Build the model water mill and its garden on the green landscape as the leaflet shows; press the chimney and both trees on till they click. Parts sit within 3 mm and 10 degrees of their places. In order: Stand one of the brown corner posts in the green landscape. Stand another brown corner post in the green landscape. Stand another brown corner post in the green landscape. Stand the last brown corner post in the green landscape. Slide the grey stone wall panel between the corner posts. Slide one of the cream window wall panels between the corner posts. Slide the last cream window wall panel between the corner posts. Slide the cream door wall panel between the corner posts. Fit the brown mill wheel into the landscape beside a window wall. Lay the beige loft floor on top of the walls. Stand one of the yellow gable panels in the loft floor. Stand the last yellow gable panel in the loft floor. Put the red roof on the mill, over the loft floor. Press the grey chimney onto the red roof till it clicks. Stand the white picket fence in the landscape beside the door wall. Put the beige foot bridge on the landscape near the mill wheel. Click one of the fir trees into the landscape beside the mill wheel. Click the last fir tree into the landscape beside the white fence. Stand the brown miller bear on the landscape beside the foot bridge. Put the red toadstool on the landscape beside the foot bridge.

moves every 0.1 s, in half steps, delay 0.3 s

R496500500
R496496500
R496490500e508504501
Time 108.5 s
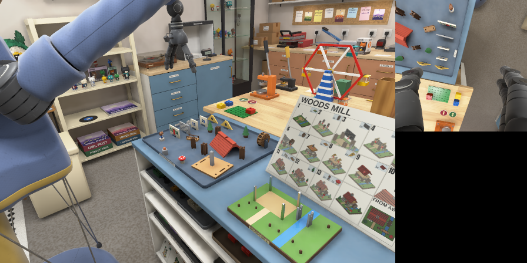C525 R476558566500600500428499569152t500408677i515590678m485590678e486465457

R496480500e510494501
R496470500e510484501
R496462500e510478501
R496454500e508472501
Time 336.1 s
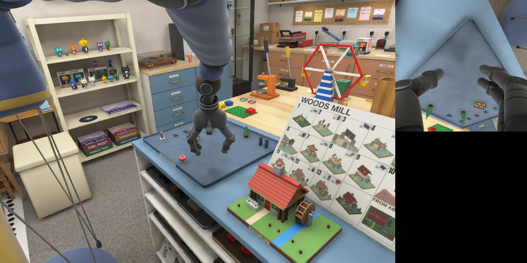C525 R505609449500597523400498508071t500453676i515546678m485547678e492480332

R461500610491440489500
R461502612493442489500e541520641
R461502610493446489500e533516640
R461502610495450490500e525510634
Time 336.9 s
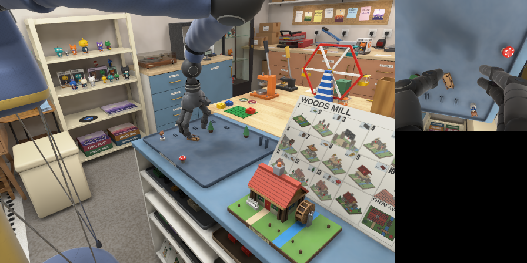C525 R492610493499600508427505432071t500453676i515546678m485547678e514488391

R488526525500486496500
R496516506
hold
hold
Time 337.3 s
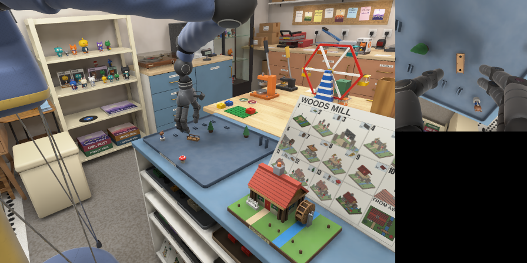C525 R485613512503600507448507415071t500453676i515546678m485547678e515490412

hold
hold
hold
R496498498
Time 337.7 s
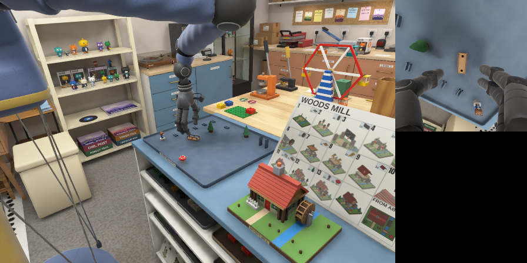C525 R485616514504600507452508413071t500453676i515546678m485547678e515492414

R494498498
hold
hold
hold
R502514500t500506501i500494500m500494500
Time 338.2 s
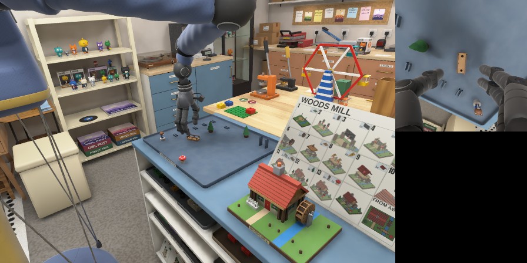C525 R485616514504600507452508413071t500453676i515546678m485547678e515492413

R506528498t500512501i500488500m500488500
R508540499t500512500i500488500m500488500
R508544499t500512500i500488500m500488500e496522498
R504540500t500503499i500498499m500498499
R500528500t500506499i500496499m500496499
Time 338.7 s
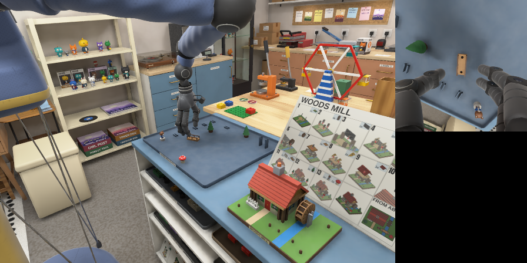C525 R486619513504600507452508413061t500458677i515542678m485542678e515493413

R496514500t500501500i500499500m500499500
Rt500504500i500496500m500496500
Rt500501500i500498500m500498500
Rt500502500
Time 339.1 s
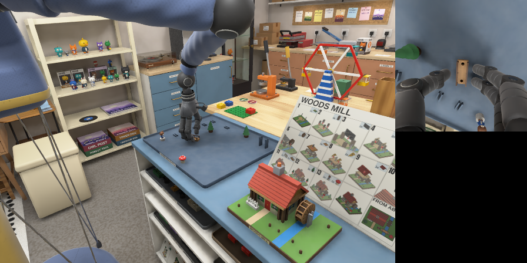C525 R487626514504600507452508413043t500467676i515533678m485533678e514496414

Rt500502500i500497500m500497500
Rt500504500i500496500m500496500
Rt500504500i500496500m500496500
Rt500504500i500496500m500496500
Rt500504500i500496500m500496500
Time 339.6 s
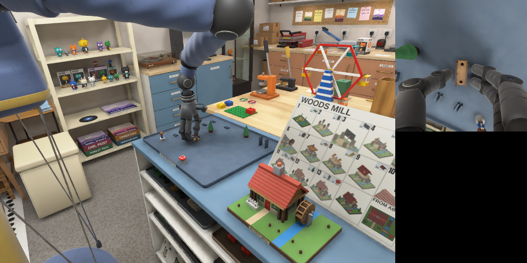C525 R487627513504600507452508413037t500471676i515530678m485530678e514497414

Rt500504500i500496500m500496500
Rt500504500i500496500m500496500
Rt500504500i500496500m500496500
Rt500499500i500499500m500496500
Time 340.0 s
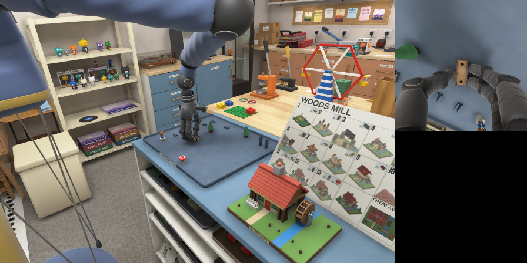C525 R487627513504600507452508413026t500476676i515525678m485525678e514497414

Rt500503499i500498499m500498499
Rt500508497i500495498m500495498
Rt500513495i500492497m500493497
Rt500511496
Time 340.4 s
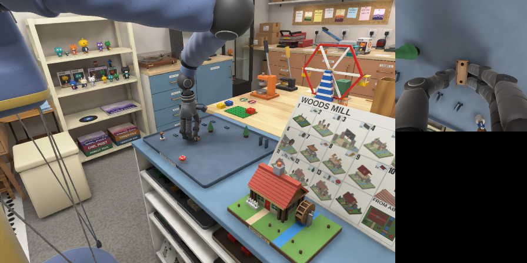C525 R487627513504600507452508413022t500477677i515522678m485521678e514497414

R496496500i500492498m500492498
R496476500
R498448500500502500500
R498418496
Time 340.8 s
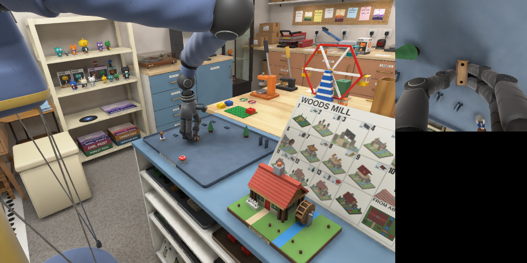C525 R487627513504600507452508413019t500480676i515521677m485521677e514497414

R501400490498504500500
R505392480498506500500e506450462
R510396467498506500500e506446446
R518408447500506500500e501452424
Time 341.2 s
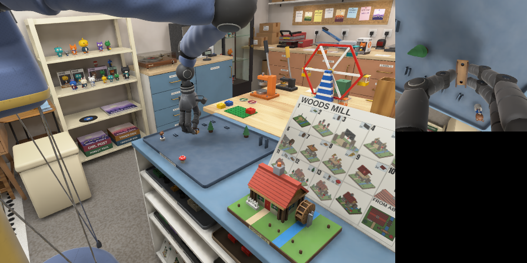C525 R488618513504600508451509413019t500480676i515521678m485521678e515492412

R525422427500506500500e494462407
R532446412498506500500e493454397
R537468402498508500500e485460391
R539488398498508500500e480484382
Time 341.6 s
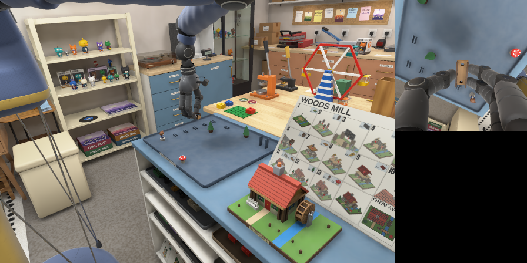C525 R491595504505600508447510416019t500480676i515521678m485521678e516480402

R539492396500508500500
R537504394500508500500
R539500396500508500500
R537504396498508500500
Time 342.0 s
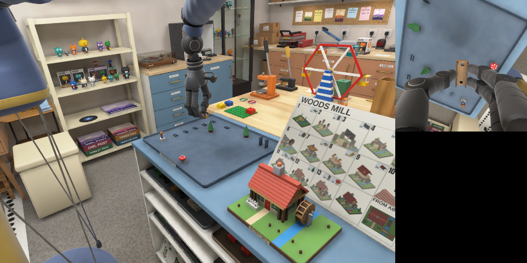C525 R499589484505600508443510418019t500480676i515521678m485521678e513472379

R539502398498508498500e457502399
R539500398500508498500e449506398
R539500396500508500500
R537502394500510500500
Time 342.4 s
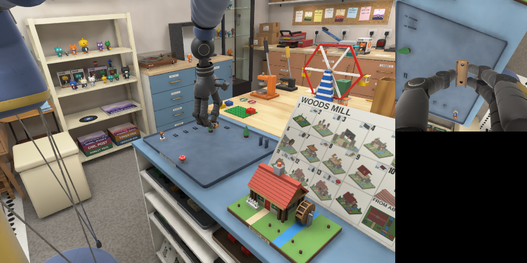C525 R508589461506600508438510422019t500480676i515521678m485521678e505473355

R539500396500510498500
R539502396500508498500
R539502396500508498500
R539500398500508498500
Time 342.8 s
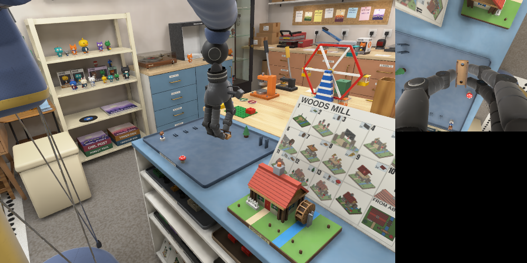C525 R517589439507599508433510426019t500480676i515521678m485521678e493474333

R539500398500508498500
R537500396500508500500e451502451
R539500396500510500500e453506457
R539500396500510498500e458506463
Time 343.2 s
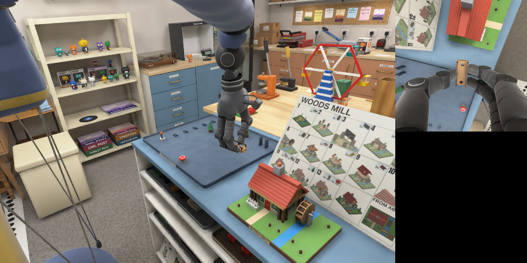C525 R526590417508599508429511430019t500480676i515521678m485521678e480473316

R539502398500508498500
R537504396500506498500
R539508398500506498500
R537518400500508498500e485502489
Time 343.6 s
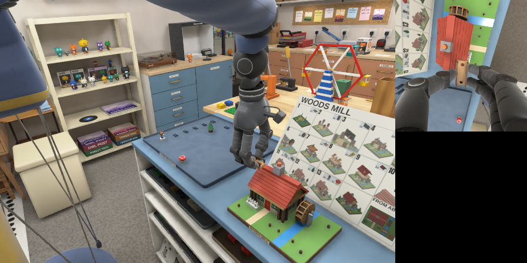C525 R535590395509599508425512435019t500480676i515521678m485521678e468473304

R534534406498508498500e498504498
R527558424498506498500e513504511
R518582447500506498500e531504522
R510592475500506498500e546506535
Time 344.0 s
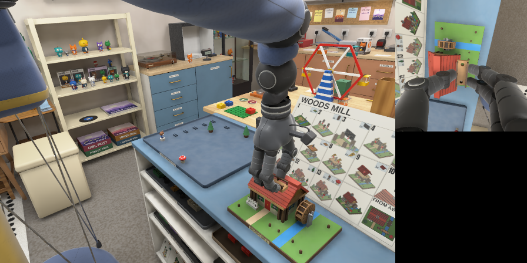C525 R543593376509599508423512438019t500480676i515521678m485521678e459472297

R501590492e553508542
R496570502500502496500
R494548504
R492524501500502498500
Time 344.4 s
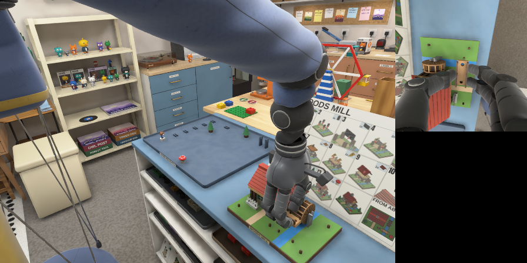C525 R548611364510599507420512442019t500480676i515521678m485521678e460473297

R494508502
hold
hold
hold
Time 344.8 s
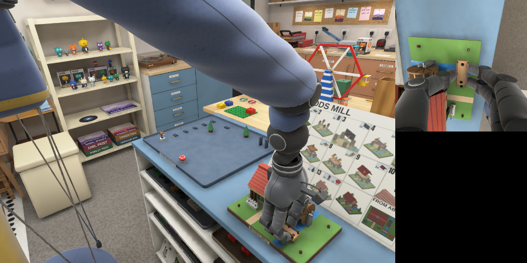C525 R548620364511599507419513442019t500480676i515521678m485521678e464473300

hold
R496498504
hold
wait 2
R498500502
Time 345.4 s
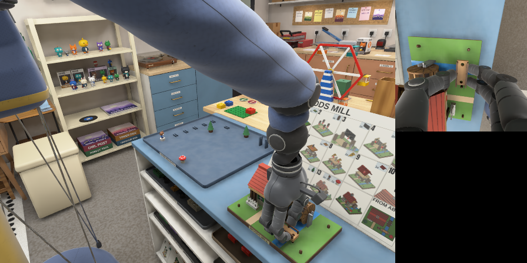C525 R548620364511599507419513442019t500480676i515521678m485521678e464473300

R500502502502498500500
R500506502
R498508500
R496508500
R496508500
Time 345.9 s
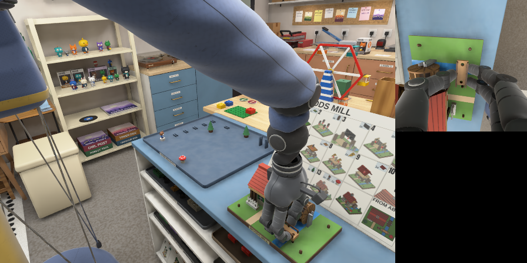C525 R548620364511599508420513442019t500480676i515521678m485521678e464473301

R496510500
R496510500
R496510500
R496508502
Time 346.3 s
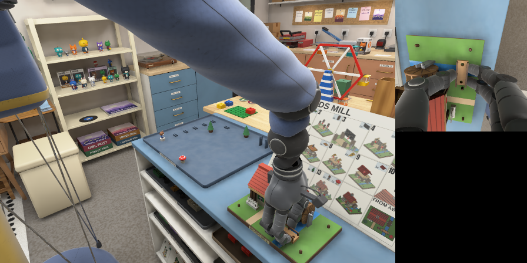C525 R548622364511599508420513442019t500480676i515521678m485521678e465473302

hold
R496496500
hold
hold
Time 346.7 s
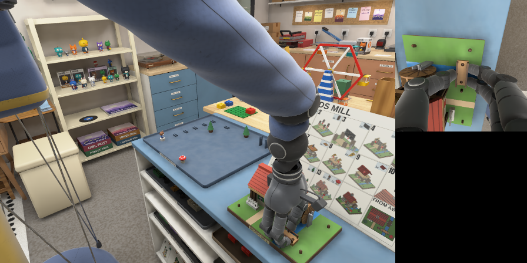C525 R548625364511599508420513442019t500480676i515521678m485521678e466474302

hold
Rt500509497i500491497m500491497
hold
R496498502t500507498i500494498m500493498
Rt500502499i500498499m500498499
Rt500499500i500501500m500501500
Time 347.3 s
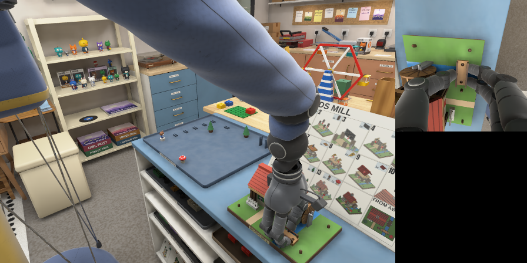C525 R548624364511599508420513442019t500480676i515521678m485521678e466473302

Rt500498500i500502500m500502500
Rt500498500i500503500m500503500
Ri500502500m500502500
R496494500i500501500
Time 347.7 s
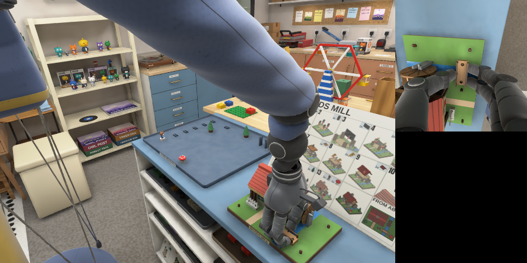C525 R548624364511599508420513442020t500479676i515521678m485521678e466473302

R496474500t500499500
R496448502t500498500
R494418504
R495398512498500502500
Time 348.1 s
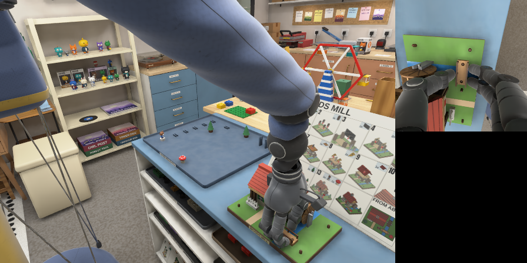C525 R548624364511599508420513442025t500477676i515524678m485524678e466473302

R492392524e500504502
R489396541
R484408561
R479424583498500504500
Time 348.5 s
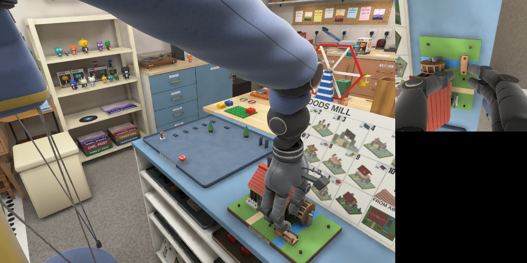C525 R548609365511599508420514442027t500475676i515524678m485524678e460472297

R475450601
R473470610498498504500
R470488614498498504500
R471496612498500504500
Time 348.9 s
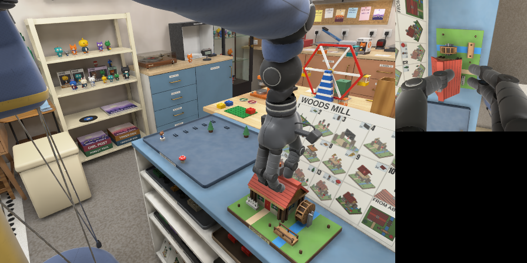C525 R546591374511599507420513442027t500475676i515524678m485524678e460472297

R471500612
R468500614500500504500
R468500614
R471500612498500502500e574506587
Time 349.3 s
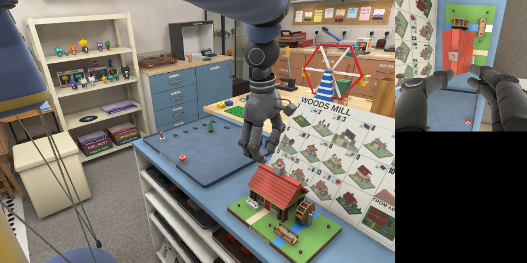C525 R540586399509599505420510441027t500475676i515524678m485524678e472472308

R471500612498500502500e572504593
R470500614e570502597
R469500612500500502500e566504601
R471498612498500502500
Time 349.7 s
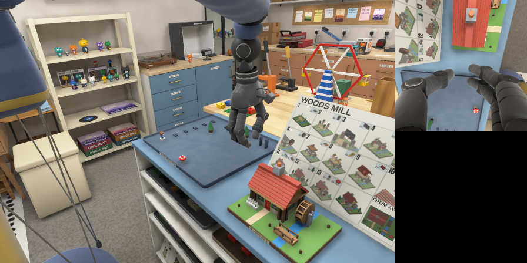C525 R534586423507600505419508441027t500475676i515524678m485524678e486474323

R471500610
R471500612500500502500
R469500612500498504500
R469500612e543504613
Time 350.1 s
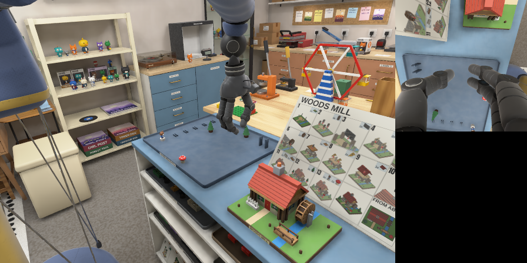C525 R529587447506600503419507441027t500475676i515524678m485524678e499473343

R469500612498500502500
R471498612e534482621
R469500612
R473498610500500500500
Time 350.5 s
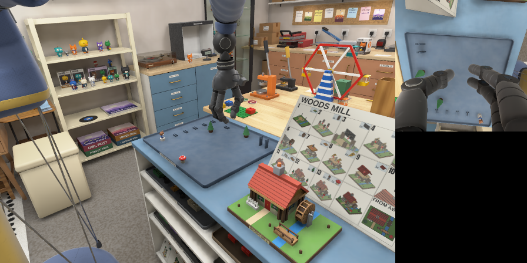C525 R523587471504600502420504441027t500475676i515524678m485524678e509474365

R469502608500500502500
R471500610500500502500
R471502612500500502500
R471506612
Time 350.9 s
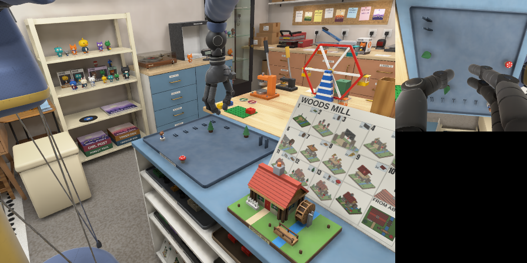C525 R518588494503600501419503441027t500475676i515524678m485524678e515471390

R471516608500500500500
R471528602500500500500
R477550575500500500500
R485570543500500500500e489474575
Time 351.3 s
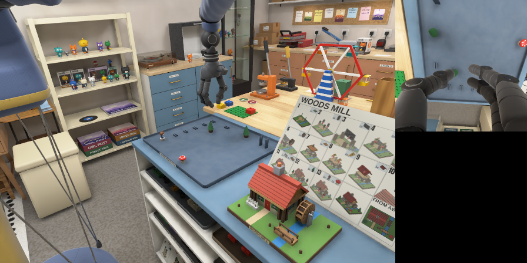C525 R513588515501600501419501441027t500475676i515524678m485524678e517473414

R493568516e493470552
R500544504
R498526496
hold
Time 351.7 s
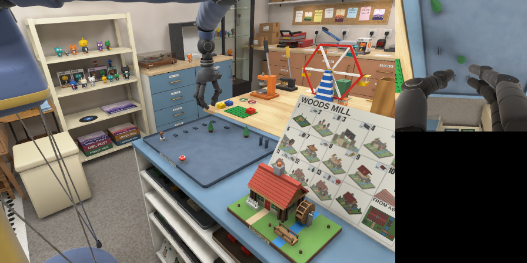C525 R508599534500600499419499441027t500475676i515524678m485524678e515475434

R496500498
hold
hold
hold
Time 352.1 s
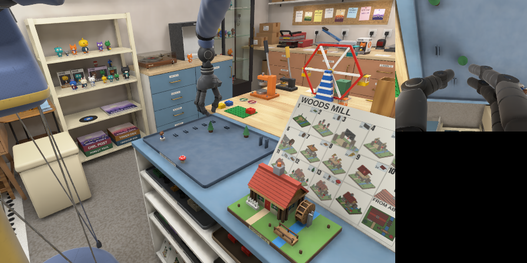C525 R509606535500600500419500441027t500475676i515524678m485524678e514473437

hold
R496498498
hold
hold
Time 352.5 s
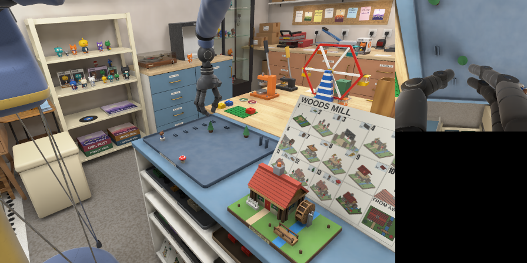C525 R508606535500600500419500441027t500475676i515524678m485524678e514473437

hold
R500522494t500495500i500505500m500505500
R505546488
R505570486
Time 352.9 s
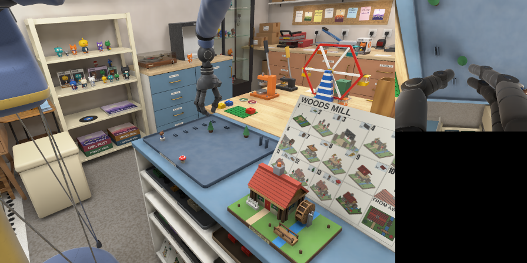C525 R508606534500600500419500441027t500475676i515524678m485524678e514473436

R503576492
R498568498
R496546500
R496522500
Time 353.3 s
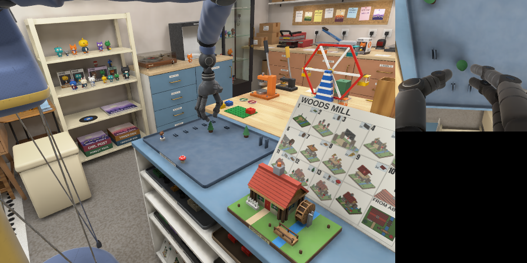C525 R510614533500600500419500441036t500470676i515528678m485529678e514478436

R496506500
hold
hold
Rt500503500i500496500m500496500
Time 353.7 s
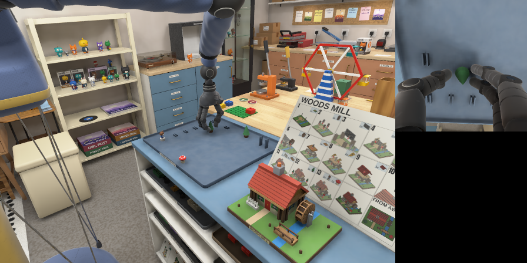C525 R510625532500600499419500441037t500470676i515529678m485529678e513485438

Rt500504500m500495500
Rt500504500i500495500m500495500
Rt500504500i500495500m500495500
Rt500504500i500496500m500495500
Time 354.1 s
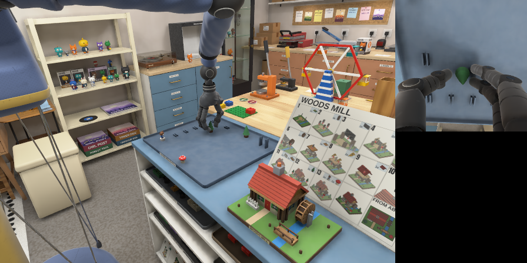C525 R510625532500600500419500441036t500470676i515528678m485529678e513485438

Rt500504500i500495500m500495500
Rt500504500i500495500m500495500
Rt500504500m500495500
Rt500504500i500495500m500495500
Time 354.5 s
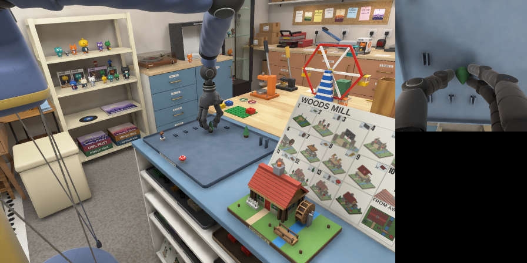C525 R510625532500600500419500441023t500476676i515522678m485522678e513485438

Rt500499500i500495500m500500499
Ri500495500m500500499
Rt500504498i500498499m500495498
Rt500513495i500495497m500490497
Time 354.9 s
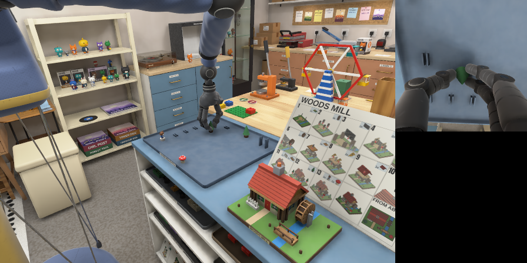C525 R510625532500600500419500441016t500479677i515517678m485518679e513485438

R496500500
Rt500513496i500493497m500490497
R496494500t500513496i500492497m500488496e500504506
R496474500m500487496e500492502
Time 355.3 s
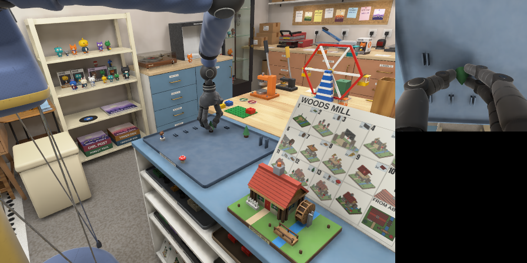C525 R510625532500600500419500441014t500480676i515515677m485517678e513485438

R498448500t500513495i500491497e502480494
R498414498500498502500m500486495e505460484
R499400490t500515494i500490496
R503386484t500516493i500489496m500484494
